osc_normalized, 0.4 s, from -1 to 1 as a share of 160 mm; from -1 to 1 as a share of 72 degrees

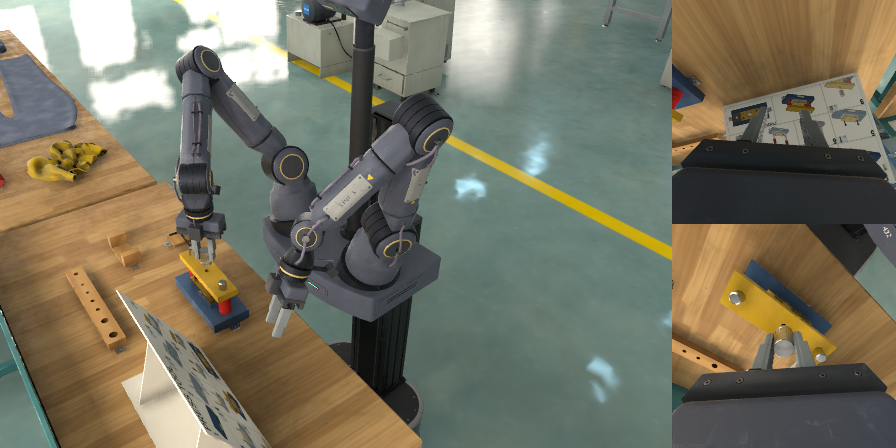R 374 -131 159, 0 0 -100, -61 79 -1, 26. L 400 199 181, 42 0 -91, 37 91 17, 46. Base. Camera 911 948 1087, -55 -60 -58, -75 66 2

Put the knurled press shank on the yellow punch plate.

[0.002, -0.006, -0.027, 0.000, 0.002, 0.002, 1.00, 0.000, 0.000, 0.000, 0.000, 0.000, 0.000, 0.16, 0.000, 0.000, 0.000]
